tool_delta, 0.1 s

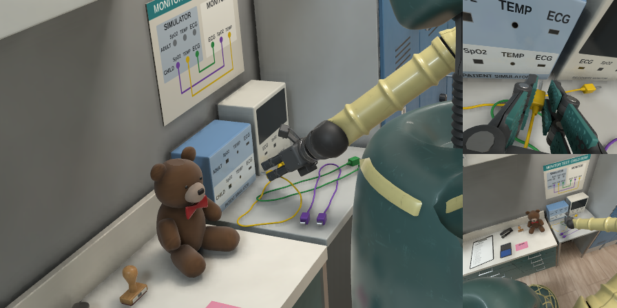R 25 833 1760, -56 55 62, 74 -1 68, 18. Base. Camera 905, -4 41 91, 99 10 0

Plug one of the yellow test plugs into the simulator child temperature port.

R496475496519508489491 B500500500
